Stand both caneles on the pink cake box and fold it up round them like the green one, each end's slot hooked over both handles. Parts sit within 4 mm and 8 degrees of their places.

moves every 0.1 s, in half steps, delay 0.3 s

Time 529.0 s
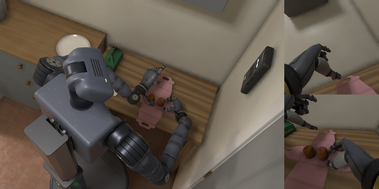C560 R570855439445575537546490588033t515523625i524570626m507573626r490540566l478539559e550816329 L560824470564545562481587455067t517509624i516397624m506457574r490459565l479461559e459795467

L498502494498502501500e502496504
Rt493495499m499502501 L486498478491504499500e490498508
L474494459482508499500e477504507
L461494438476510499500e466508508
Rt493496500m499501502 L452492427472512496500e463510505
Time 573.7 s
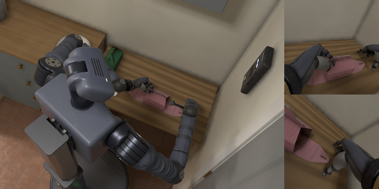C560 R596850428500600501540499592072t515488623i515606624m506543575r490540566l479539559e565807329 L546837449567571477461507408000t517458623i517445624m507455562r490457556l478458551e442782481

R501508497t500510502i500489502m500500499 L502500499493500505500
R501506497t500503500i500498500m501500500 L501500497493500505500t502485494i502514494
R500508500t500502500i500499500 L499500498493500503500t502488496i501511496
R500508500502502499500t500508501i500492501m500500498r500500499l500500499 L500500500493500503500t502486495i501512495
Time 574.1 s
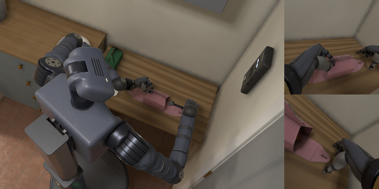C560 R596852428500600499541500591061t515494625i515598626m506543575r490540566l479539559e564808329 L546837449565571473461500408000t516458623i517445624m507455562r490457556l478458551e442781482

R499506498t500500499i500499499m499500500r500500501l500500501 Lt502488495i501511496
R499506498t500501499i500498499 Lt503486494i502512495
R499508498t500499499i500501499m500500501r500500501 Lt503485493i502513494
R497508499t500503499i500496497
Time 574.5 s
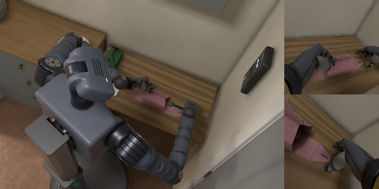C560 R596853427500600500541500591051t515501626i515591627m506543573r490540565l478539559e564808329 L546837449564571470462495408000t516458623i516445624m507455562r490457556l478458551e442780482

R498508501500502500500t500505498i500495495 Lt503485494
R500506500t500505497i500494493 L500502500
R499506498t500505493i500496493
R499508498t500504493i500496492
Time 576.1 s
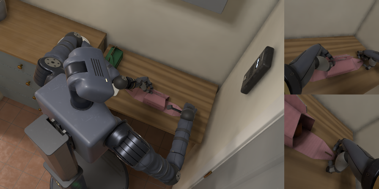C560 R596860426501600500543499590022t515520607i517572606m506544572r490540564l479539558e561810328 L546837449564571470462495408000t516458623i516446623m507455562r490457556l478458551e442780482

Ri500502501
Rt501495500i500502501
Rt501502500i500497501
Rt501504500i501495500
hold
Rt500504500i500495500
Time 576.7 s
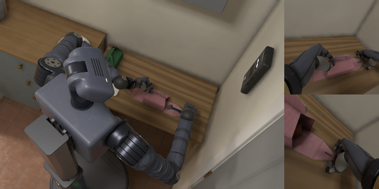C560 R596860427501600501543499590028t516517607i516577607m506544574r490540566l479539560e561810328 L546837449564571470462495408000t516458623i516446623m507455562r490457556l478458551e442780482

Rt500503500i500495500
Lt504485494i502512495
Rt500501500i500496500
Rt500497501i500496501
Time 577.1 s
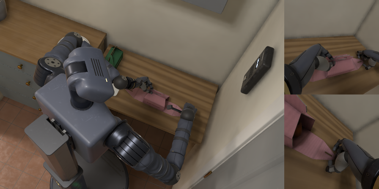C560 R596860427501600501543499590022t516520606i517572607m506544574r490540566l479539560e561810328 L546837449564571470462495408000t516458623i516446623m507455562r490457556l478458551e442780482

Ri500496501
Ri500496501
R499508498498500501500i501495500
R498508496t500499500
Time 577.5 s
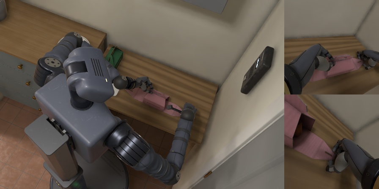C560 R596860426501600501543499590019t516521606i517567607m506544574r490540566l479539560e561810328 L546837449563571470462495408000t516458623i517446624m507455562r490457556l478458551e442780482

Rt500501500i500499500
Rt500504499i500498499m500500498r500500498l500500499
R498506496m500500497r500500497l500500497
R499494498i501497499m500500497
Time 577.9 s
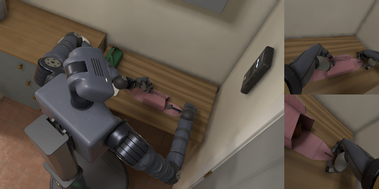C560 R596860427501600500543499590020t516519606i518564608m506544574r490540566l479539560e561810329 L546837449564571470462495408000t516458623i517446624m507455562r490457556l478458551e442780482

R499480498m500500497r500500497
R498464501501500502500t501501499m500500497r500500497l501501498
R493452503502500504500i500497499m500500497l501501498
R487448505503500507500r500501498l500501498
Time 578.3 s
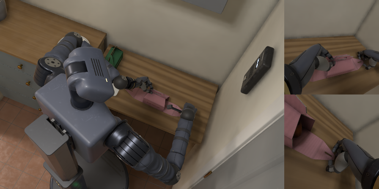C560 R596859426500600500543500590018t516521607i518565608m506544571r490540563l479539557e561810328 L546837449563571470462495408000t516458623i517446624m507455562r490457556l478458551e442780482

R484450509505500511500
R482454510506500515500
R480460510508500518500
R479470511508500520500i501497499
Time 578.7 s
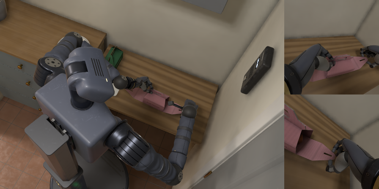C560 R593849427496600502543500590018t516521607i518565608m506544568r490540561l479540555e563808328 L546837449563571470462495408000t516458623i516446624m507455562r490457556l478458551e442780483

R478476509510500518500
R480484508509500516500i500499500
R482492508507500517500i499500500
R482498508507500517500
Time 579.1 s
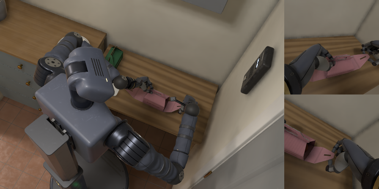C560 R588841430483598508543500590017t517521606i518564607m506544568r490541560l478540555e565807328 L546837449563571470462495408000t516458623i516446624m507455562r490457556l478458551e442780482

R483502507507500517500
R483502507507500517500
R483500507508500514500i500499500m500500506r500499506l501499505
R483498507508500514500t500502500i501498499m500500504r500500504l501499503
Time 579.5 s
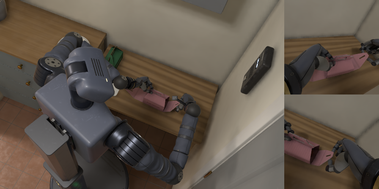C560 R584839432471595514543500590017t517522606i518564608m506544568r490541560l478540555e564808328 L546837449563571470462495408000t516458623i516446624m507455562r490457556l478458551e442780482

R485498506506500515500i500498499m500500502r499500502l500499501
R487498505506500515500m500500498r499501498l500500498
R486498508509500516500t500502500i500498500m500500497r500500497
R486498508509500516500r500501498
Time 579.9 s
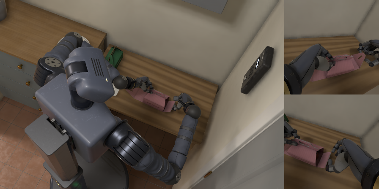C560 R580838433460590519543500590016t517522606i518563607m506543572r491540564l479539558e562810328 L546837449563571470462495408000t516458623i516446624m507455562r490457556l478458551e442780482

R486496508507500517500l500501499
R482496510508500520500t500502500i500498500r500501499
R479498511509500522500m500500499
R479498511510500520500
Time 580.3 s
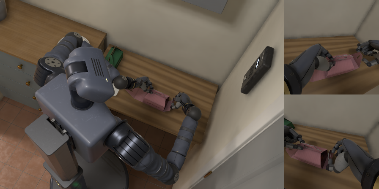C560 R576837435450583524543500590013t517524606i518561607m506543569r490541562l479540556e560811329 L546837449563571470462495408000t516458623i516446624m507455562r490457556l478458551e442780482

R482498508508500514500t500502500i500498500
R489498505503500507500i500501500
Rt500502500
R498500501
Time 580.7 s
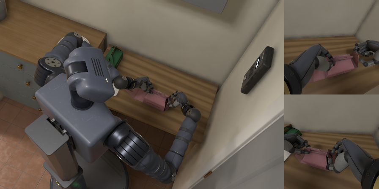C560 R571836437438572530543500590010t517526606i518560607m506543568r490541561l478540555e557813330 L546837449563571470462495408000t516458623i517446624m507455562r490457556l478458551e442780482

Rt500504500i499503501m500500506r500499505l501498503
hold
Rm500500503
Rt500501500m500500502l500500502
hold
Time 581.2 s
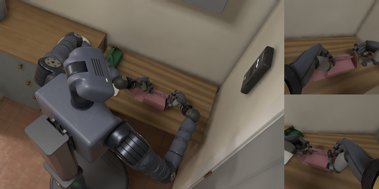C560 R570836438436571530543500590008t517529606i518561607m506543569r490541562l478540556e556813330 L546837449563571470462495408000t516458623i516446624m507455562r490457556l478458551e442780482

R494500502
Rm500501501
R497500503
hold
R500500500 L500500500
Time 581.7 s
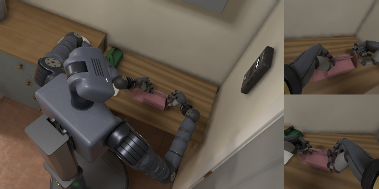C560 R570836438436571530543500590006t517531606i518563608m506543574r490540566l479539559e556813330 L546837449563571470462495408000t516458623i517446624m507455562r490457556l478458551e442780482

hold
R496500502
R491500504 Lt504490496i501506498
R489500505 Lt504495498i500501499
R490500506501498502500
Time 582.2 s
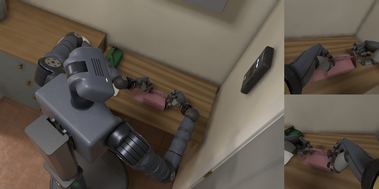C560 R569836438436571530543500590007t517531606i518563608m506544574r490540566l479539559e556813331 L546837449563571470462495408000t516458623i516446624m507455562r490457556l478458551e442780482

R490500506 Lt503495498i500503499
R491500504
R491500504
R490500506 Lt502493498i501505499
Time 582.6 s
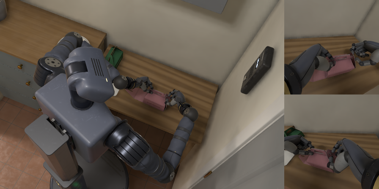C560 R567836439436571530542500591007t517531606i518563608m506544574r490540566l479539559e555814331 L546837449563571470462495408000t517458623i516444624m507455562r490457556l478458551e442780482

R490500506500498500500 Lt501496499i500504499
R489500505 Lt501495498
R491502504 Lt502493497i501506498
Lt502490496i501508497
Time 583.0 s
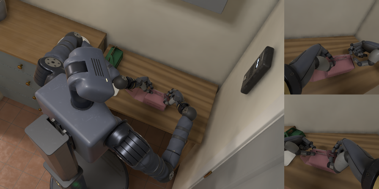C560 R565836440436570530542500591007t517531606i518563608m506544574r490540566l479539559e555814332 L546837449563571470462495408000t518458623i516444624m507455562r490457556l478458551e442780483

Ri500500501 Lt503489496i502510496
Rt501499500 Lt502487495i502512495
R496502502 Lt503485494i503514494
R500500500
R502498499
Ri500500501
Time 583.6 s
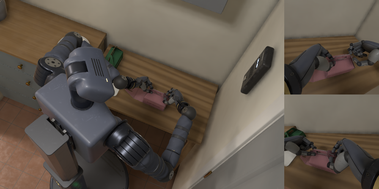C560 R565836441435570530542500591007t517531606i518563607m506544574r490540566l479539559e555814332 L546837449563571470462495408000t517458623i516445624m507455562r490457556l478458551e442780483

hold
hold
Lt502487495i501513495
Lt500497499i499500500m500501502
Lt499519505i497481504m500501505r500501502l500500501
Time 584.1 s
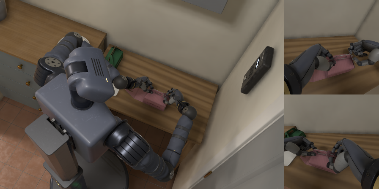C560 R565836441435570529541500591007t518531606i518563608m506544574r490540566l479539559e555814332 L546837449563571470462495408000t518458623i518445624m507455562r490457556l478458551e442780483

Lt497542503i497460502m500500505r500502506l501501503
Lt498549500i499459500m500502506r500501505l501503504
Ri499501500 Li500468496m499501508r500501507l501502507
Lt500520496i501484496
Lt500509498i500492498r500501505
Lt500505499r500500502l500500502
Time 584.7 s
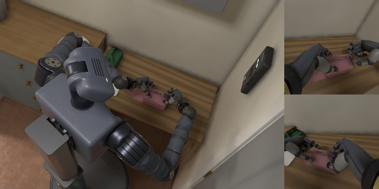C560 R565836441435570529541500591007t518531606i518563608m506544574r490540566l479539559e555814332 L546837449563571470462495408043t515491627i515411627m507456568r490459560l479460554e442780482

hold
L498498501t500498501i500503501
L493486503
L488476507t500496501i500505501
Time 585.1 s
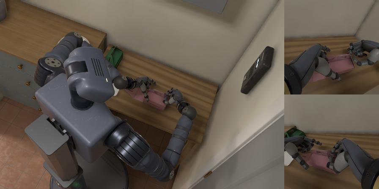C560 R565836441435570529541500591008t518531606i518563608m506544574r490540566l479539559e555814332 L546837449563571470462495408071t515512623i515394623m506457574r490460566l479461559e442780482

L484474509t500496501i500507502
L480478508502500504500t500491502i500513502m500500498r500500498l500500498
L478488509506500508500t500497501i500504501m501500500r500500501l501500500
L477502512508502514500t500494502i500506501m500500499r500500499l500500499e498476512
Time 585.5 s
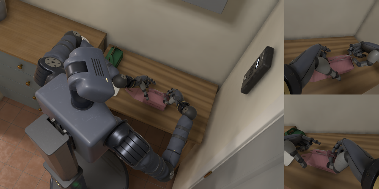C560 R565836441435570529541500591008t518531606i518563608m506544575r490540566l479539559e555814332 L545834450563571470462495408068t515510624i515397625m506457574r490460566l479461560e440778483

Ri500500501 L475514513508502520500t500501499i500498499m500500501r500500501l500500501
L473518513511502521500t500495499i500501499
Ri500499500 L472518512511502521500t500501499
L472520512511500521500t500498499i500503499
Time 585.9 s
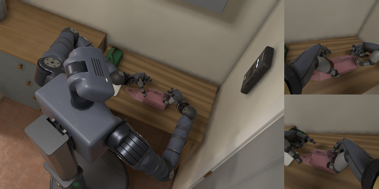C560 R565836441435570529541500591008t518531606i518563608m506544575r490540566l479539559e555814332 L540832452559576472461496408057t515504625i515406626m506457574r490460566l479461559e438774486

L473520513511500521500t500497500i500503499
L475520513509502522500i500505496e512484504
L475520513509502522500t500496499i500504495e514484503
L474520511511502521500t500496497i500505492e513490501
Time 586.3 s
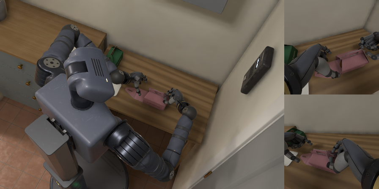C560 R565836441435570529541500591007t518531606i518563608m506544575r490540566l479539559e555814332 L533836455545587478461497408054t515502625i515408625m506457574r490460566l479461559e439771487

L474520511511502521500t500496496
L473520513511500521500t499495493i499504493
L473520513511500521500t499496493
L474522511511502521500t499495491i500504493
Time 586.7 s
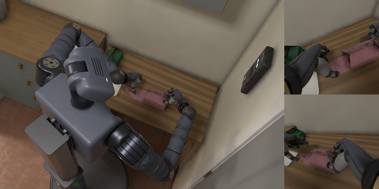C560 R565836441435570529541500591007t518531606i518563608m506544575r490540566l479539559e555814332 L527841458530594485460498408046t516496624i516414620m506457574r490460566l479461559e441769487

Ri500501500 L474522511511502521500t500495492
L477520512510502520500t501495492i501504495
L480516510509500516500t501496494e517496499
L485512506505500513500t500498501i500502500
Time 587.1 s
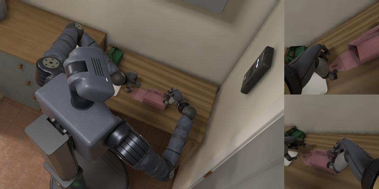C560 R565836441435570529541500591007t518531606i518563608m506544575r490540566l479539559e555814332 L520846461514599493460499408037t515490615i515419612m506457574r490460566l479461559e444768487

L493506503503500507500t500494499i501507498m500500497r500500498l500500498
L496502502t500499499i500500499m500499500r500500501l501500500
Ri500499500 Li500499499m500500501r500500501
Li499496501m500500502r500500501l500500501
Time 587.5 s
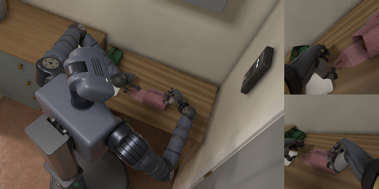C560 R565836441435570529541500591008t518531606i518563608m506544575r490540566l479539559e555814332 L515850463501600499459500409030t516485608i516423608m506457574r490460566l479461559e447768487

hold
hold
hold
hold
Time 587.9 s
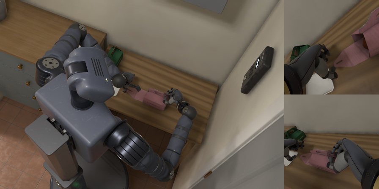C560 R565836441435570529541500591007t518531606i518563608m506544575r490540566l479539559e555814332 L515850464500600500459500409029t516483607i516423607m506457574r490460566l479461559e447768487

L497498499
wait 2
L500502500
L497516499
L497532497500498500500
L497538497
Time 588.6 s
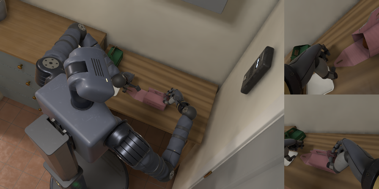C560 R565836441435570529541500591007t518531606i518563608m506544575r490540566l479539559e555814332 L515850464500600500459500409029t516483607i516423608m506457574r490460566l478461559e447768487

L497534497500498500500
L497524497
L499516498
L500514500e507502497
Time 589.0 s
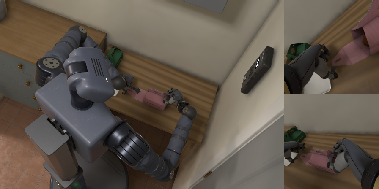C560 R565836441435570529541500591007t518531606i518563608m506544575r490540566l479539559e555814332 L514856463500600500460500408029t516483607i516423608m506457574r490460566l478461559e447772485

L500512500
hold
Lt501500500
hold
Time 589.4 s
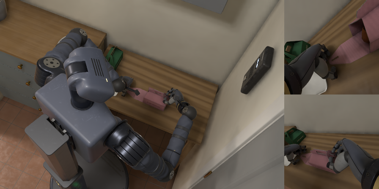C560 R565836441435570529541500591007t518531606i518563608m506544575r490540566l479539559e555814332 L514860463500600500461500408029t516483607i516423607m506457574r490460566l478461559e448774484

hold
Lt501495500i500505501
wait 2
Lt501497500i501505500
Li501505500
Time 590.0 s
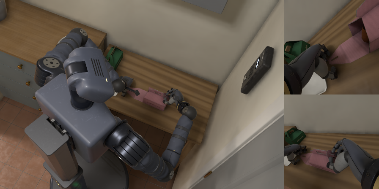C560 R565836441435570529541500591007t518531606i518563608m506544575r490540566l479539559e555814332 L514860463500600500461500408028t515483607i516423607m506457574r490460566l478461559e448774484

Li501505500
Lt500499500i500505501
L500504500t500497500i500504501
Li500504501
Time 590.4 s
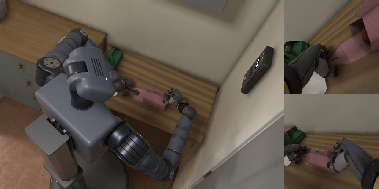C560 R565836441435570529541500591007t518531606i518563608m506544575r490540566l479539559e555814332 L514860463500600500461500408020t516478606i517429607m506457574r490460566l478461559e448774484

Lt501500500i500501500
Lt500498499i500503499m500500499r500500499l500500499
Lt501497499m500500497r500500497l501500497
L497498499i501504499
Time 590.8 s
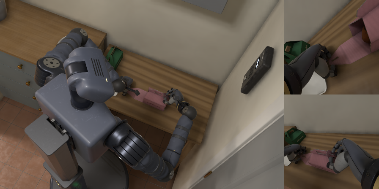C560 R565836441435570529541500591007t518531606i518563608m506544575r490540566l479539559e555814332 L514860463500600500461500408017t516477607i517433608m506457574r490460566l478461559e448774484

L497484499m500500497r500500497
L502468499t500498499m500500497r500500497l500500498
L506456498i500503499m500500497l500499498
L511450495498500494500m500500497r500499498
L515448494495500489500e494472511
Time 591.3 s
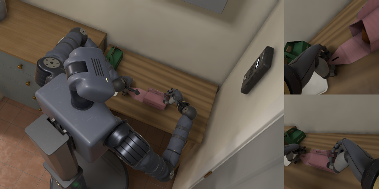C560 R565836441435570529541500591007t518531606i518563608m506544575r490540566l479539559e555814332 L514858463500600500461500408017t517476607i518433608m506456571r490460563l479461557e448773485

L518452492495500487500t500499499
L520458492493500483500
L522466491492500482500
L522472491492500482500t500498499i500504499
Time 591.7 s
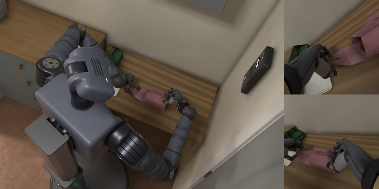C560 R565836441435570529541500591007t518531606i518563608m506544575r490540566l479539559e555814332 L517847462506600498460500408016t517475607i517433608m506456568r490459560l479460555e447768487

L520480492492500482500t500499500i500502500
L518488492493500483500t500501500i500499500
L516494491493500483500t500501500
L515498489493500483500
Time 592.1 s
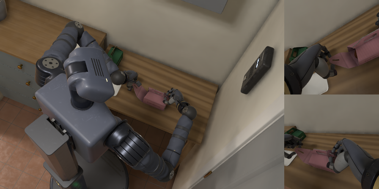C560 R565836441435570529541500591007t518531606i518563608m506544575r490540566l479539559e555814332 L522840459519598492461500408015t517475606i517434607m506456568r490459560l479460555e444766488

L516500491494500485500
Ri500501500 L516500491494500485500e495506498
L516502491493500483500t500497499i500502499m500500506r500501505l500501504
L517500493493500483500m500500504r500500503l500500503
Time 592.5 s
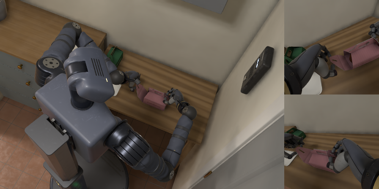C560 R565836441435570529541500591007t518531606i518562608m506544575r490540566l479539559e555814332 L526838457531594487461500408016t517476607i517433607m506456568r490459560l479460555e441768488

L515496494494500485500m500500502r500500501l500500501
L513496495494500485500i500502500m500500498r499499498l500499498
L513496495493500483500t500499500m500500497r499500497
L515496494493500483500t500498500i500502500r500499498l500500498
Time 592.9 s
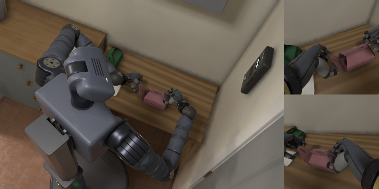C560 R565836441435570529541500591008t518531606i518563608m506544575r490540566l479539559e555814332 L530838455542589482461500408013t517474606i518434607m506457572r490460564l479461558e439771487

L517496493492500482500i500502500m500499498r500499498
L520496490491500478500t501497500i501503500m500499498r500499498l500500498e491518493
L521496489491500478500i500503500m500499498e493518494
L520498492492500482500t501497500m500500498r500500498l501499499e497518493
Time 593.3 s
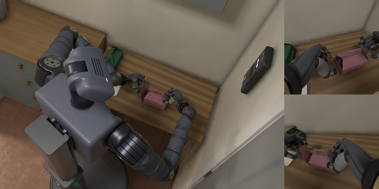C560 R565836441435570529541500591008t518531606i518563608m506544575r490540566l479539559e555814332 L534837454553582478461500408011t517472606i518436607m506457569r490459561l478460555e437774486

Ri500499500 L515498494495500489500i500502499l501499499
L507500497498500494500t500500501i500498501m500501508r500502507l501501506
L502500499m500501508
hold
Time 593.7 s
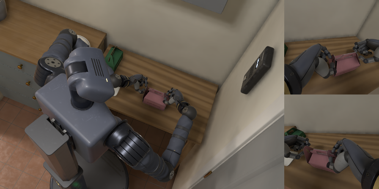C560 R565836441435570529541500591008t518531606i518563608m506544575r490540566l479539559e555814332 L539836452564572473461500408007t518469606i518439607m506456566r490458559l479459553e435777485

Ll500500502
hold
hold
L502500499
L507500497
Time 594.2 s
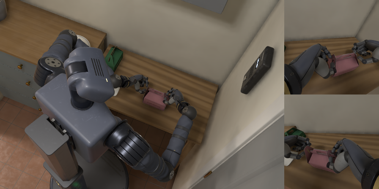C560 R565836441435570529541500591007t518531606i518563608m506544575r490540566l479539559e555814332 L539836452565571472461500408007t518469607i518437608m506457574r490460566l479461560e435778484

L511500495
L511500495
L509500496500498500500
L509500496
L508500494
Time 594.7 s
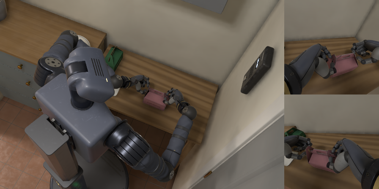C560 R565836441435570529541500591007t518531606i518563608m506544575r490540566l479539559e555814332 L541836451565571472461500408007t518469607i518437608m506457574r490460566l479461560e436779484

L509500496
L511500495i499500500
L511500495
L511500495
